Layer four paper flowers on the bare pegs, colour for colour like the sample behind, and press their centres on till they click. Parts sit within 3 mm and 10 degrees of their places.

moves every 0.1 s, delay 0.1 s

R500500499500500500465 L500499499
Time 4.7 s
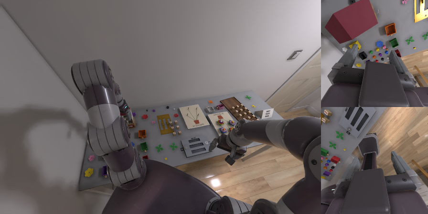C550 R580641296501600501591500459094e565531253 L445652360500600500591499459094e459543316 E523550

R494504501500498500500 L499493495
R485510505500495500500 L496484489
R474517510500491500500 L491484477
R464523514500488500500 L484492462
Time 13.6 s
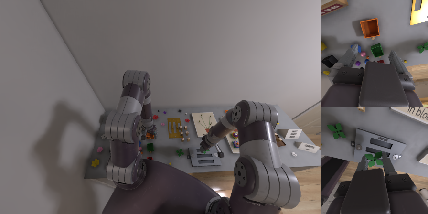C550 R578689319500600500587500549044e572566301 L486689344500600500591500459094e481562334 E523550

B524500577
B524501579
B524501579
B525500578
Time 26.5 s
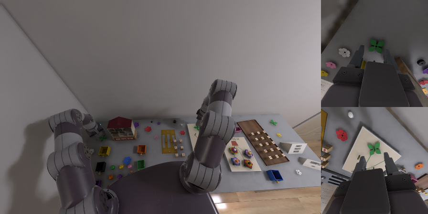C550 R583689371500600500567500574054e567574335 L390708351500600500577500564059e411596312 E483550

L502518501
L501511499
L500506499500500500500
L500503499
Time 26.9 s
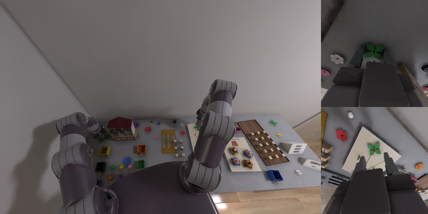C550 R583689371500600500567500574054e567574335 L391714352500600500577500563059e411602313 E483550

hold
hold
hold
L500499499500500500485
hold
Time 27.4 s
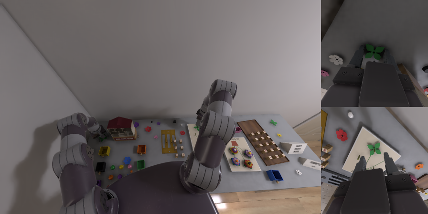C550 R583689371500600500567500574054e567574335 L391715352500600500577500563047e411602313 E483550

hold
hold
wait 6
R512499502 L500486499
R525499505 L500471499
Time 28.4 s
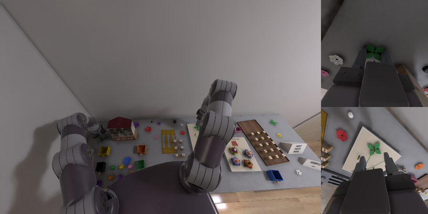C550 R584689371500600500567500574054e569575335 L391714351500600500577500563044e411600313 E483550

R538499508 L500457499
R547499510 L501448498
R550499512 L501444498
R549499511 L500443498
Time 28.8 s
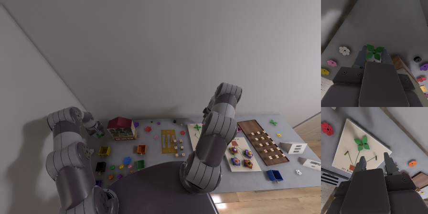C550 R601689375500600500567501574054e578583334 L391695352499600501577500563044e413582309 E483550

R539499509 L500444498
R526499506 L500445496
R513499502 L505447488
R504498500 L511454478
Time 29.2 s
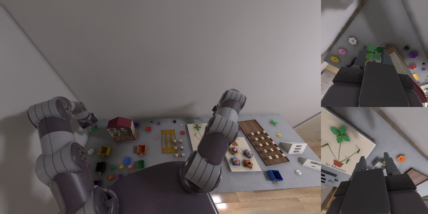C550 R616689378500600499567501574054e584590333 L391671351499600501577500563044e416565302 E483550

R500498499501500500500 L519468466
L525483457
L528493452
L528499451
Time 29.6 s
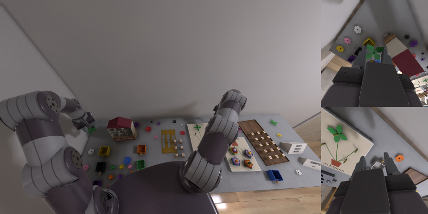C550 R617689379500600500567500574054e584590334 L400659336499600501577500563044e423550291 E483550

L528506451
L526514454
L519529465
L512543477
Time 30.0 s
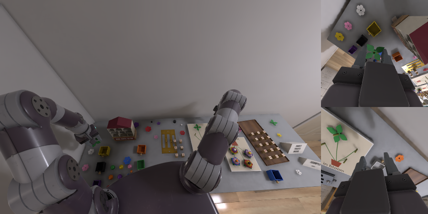C550 R616689379500600500567500574054e584590334 L411664316499600501577500563044e426546287 E483550

L506548488500500499500
L502545496
L500536498
L500526498
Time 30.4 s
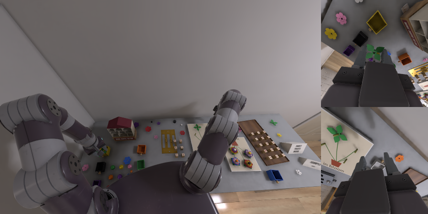C550 R617689379500600500567500574054e584590334 L414684312500600500577500563044e421560296 E483550

L500513498
L500504499
hold
hold
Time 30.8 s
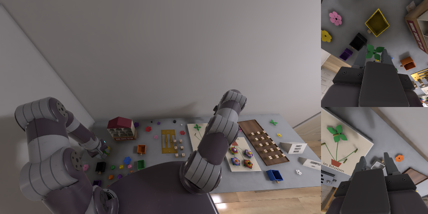C550 R617689379500600500567500574054e584590334 L414689312500600500577500563044e420563298 E483550

hold
hold
L498499499
hold
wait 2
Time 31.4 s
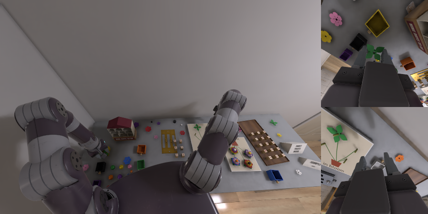C550 R617689379500600500567500574054e584590334 L413689312500600500577500563044e419563298 E483550

B500498500
B498493500
B496486500
B495479500
B493472500
